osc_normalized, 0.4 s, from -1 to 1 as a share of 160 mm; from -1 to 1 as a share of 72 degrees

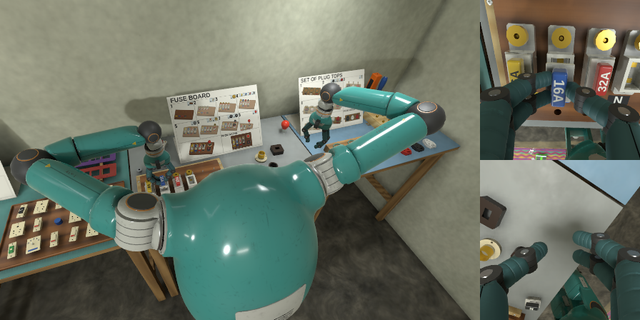R 300 -449 171, 0 -1 -100, -85 -53 0, 27, tips 0 -22 145, 12 21 147, -12 21 147. L 346 183 104, 0 0 -100, -1 -100 0, 9, tips 0 12 145, 12 -14 146, -12 -14 146. Base. Camera -305 159 856, 63 -29 -72, -35 -93 6

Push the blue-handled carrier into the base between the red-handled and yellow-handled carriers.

[0.000, 0.000, 0.000, 0.000, 0.000, 0.000, 0.58, 0.000, 0.000, 0.000, 0.000, 0.000, 0.000, 0.000, 0.000, 0.000, 0.012, -0.001, -0.060, 0.000, 0.000, 0.006, 1.00, 0.000, 0.000, 0.000, 0.000, 0.000, 0.000, 0.000, 0.000, 0.000, 0.000, 0.000, 0.000]
